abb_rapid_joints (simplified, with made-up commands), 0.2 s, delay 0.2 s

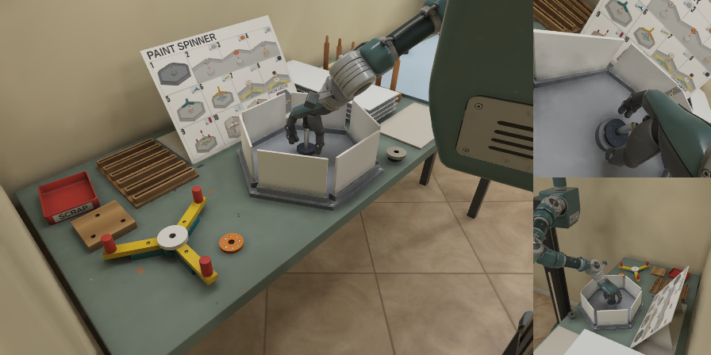R joints 48 74 -90 115 16 -48 87, 442 -299 47, 0 2 -100, 98 -20 -1, 62, tips 15 8 124, 24 85 125, 7 85 126, -10 40 66, -21 39 59. Torso joints 859. Base. Camera 58 377 529, 48 -64 -60, -82 -57 -5
MoveAbsJ [48.1,74.0,-89.6,114.8,16.2,-48.5,87.3], v10, fine, tool0;
g_MoveTo 61.7;
Set_thumb [15.1,8.5,124.5];
Set_index [23.6,84.8,125.2];
Set_middle [6.6,85.4,125.5];
Set_ring [-9.7,40.0,65.9];
Set_little [-20.9,38.7,59.3];
Set_torso [859.4];
Set_base [0.0,0.0,0.0];

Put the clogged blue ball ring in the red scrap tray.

MoveAbsJ [47.0,73.0,-89.7,113.5,14.7,-47.9,88.5], v30, fine, tool0;
g_MoveTo 61.3;
Set_thumb [15.2,7.7,124.5];
Set_index [23.6,85.0,125.2];
Set_ring [-9.8,40.0,66.0];
Set_little [-20.5,38.7,59.4];
